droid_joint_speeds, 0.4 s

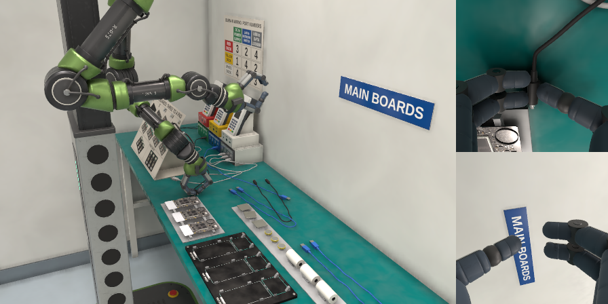R joints 1 -50 142 -1 -31 1, 391 -232 1264, 98 -4 19, -19 1 98, 20, tips 0 -19 129, 12 18 131, -12 19 131. L joints -63 -19 81 -46 -46 -98, 241 32 802, 0 0 -100, 99 -16 0, 6, tips 0 13 129, 12 -10 131, -12 -10 131. Torso joints 842. Base. Camera -229 -1321 1557, 38 85 -38, 91 -41 0

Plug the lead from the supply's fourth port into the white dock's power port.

[0.00, 0.00, 0.00, 0.00, 0.00, 0.00, 0.83, 0.000, 0.000, 0.000, 0.000, 0.000, 0.000, 0.000, 0.000, 0.000, 0.00, -0.11, 0.34, 0.14, -0.17, -0.22, 1.00, 0.000, 0.000, 0.000, 0.000, 0.000, 0.000, 0.000, 0.000, 0.000, 0.000, 0.000, 0.000, 0.000]
